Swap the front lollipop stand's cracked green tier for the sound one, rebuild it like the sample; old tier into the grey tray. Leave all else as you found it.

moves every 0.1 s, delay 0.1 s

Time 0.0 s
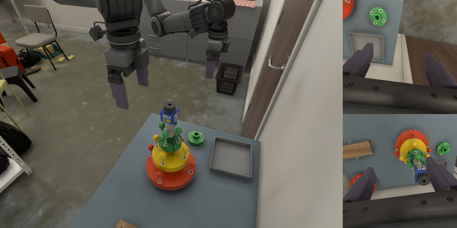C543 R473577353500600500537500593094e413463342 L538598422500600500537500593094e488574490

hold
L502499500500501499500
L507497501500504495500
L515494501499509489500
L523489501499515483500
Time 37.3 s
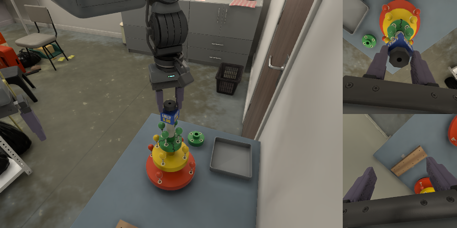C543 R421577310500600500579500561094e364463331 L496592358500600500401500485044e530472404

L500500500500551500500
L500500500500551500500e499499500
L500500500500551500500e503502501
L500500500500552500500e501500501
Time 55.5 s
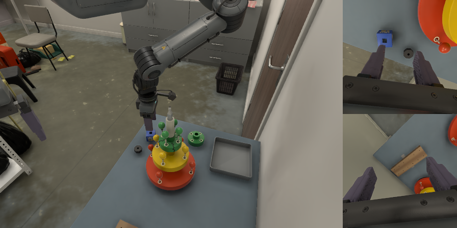C543 R421577310500600500579500561094e364463331 L477638389500600499482499402053e541536408

L509457471501513500500e501458486
L509457472500514500500e499452486
L511457472500514500500e500456491
L513458473500513500500e503464497
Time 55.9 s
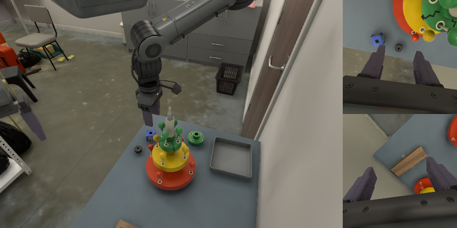C543 R421577310500600500579500561094e364463331 L481621378500600500464500407053e542522403

L516459474500513500500e503458499
L519459475500513500500e502453501
L521461476500513500500
L521465479500512500500
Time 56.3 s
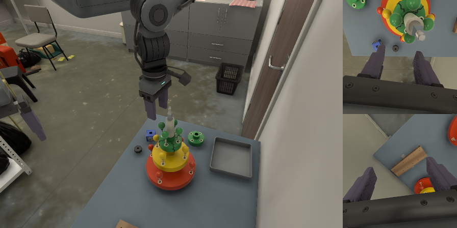C543 R421577310500600500579500561094e364463331 L487602366500600500446500416053e543503403

L519472484500510500500
L513480488500507500500
L508489493500504500500
L503496498
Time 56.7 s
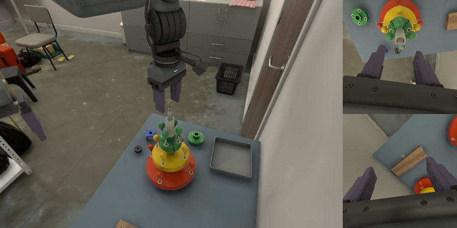C543 R421577310500600500579500561094e365463331 L496589358500600500433500426053e545492406

L501500500
hold
hold
L500511500500500500489
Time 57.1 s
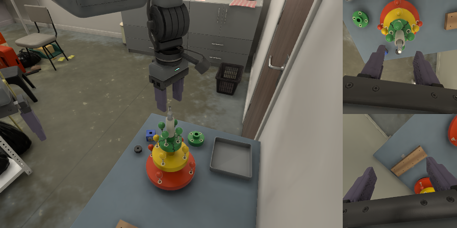C543 R421577310500600500579500561094e365463331 L496588358500600500432500426053e545492406

L500522500
L500527500
L500528500
L500527500
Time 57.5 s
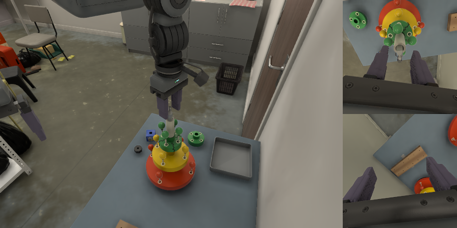C543 R421577310500600500579500561094e365463331 L496598358500600500432500426042e544497404

L499523500
L500518500
L500512500e497504498
L500506500
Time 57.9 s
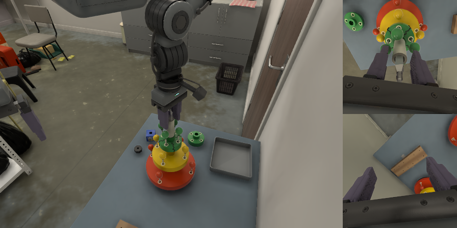C543 R421577310500600500579500561094e365463331 L496607358500600500432500426042e543504403

hold
L501500500
hold
hold
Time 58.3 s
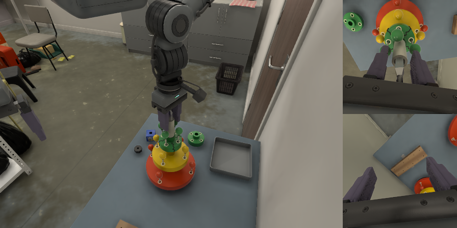C543 R421577310500600500579500561094e364463331 L496608358500600500432500426042e543504403

hold
L500500500500500500476
hold
hold
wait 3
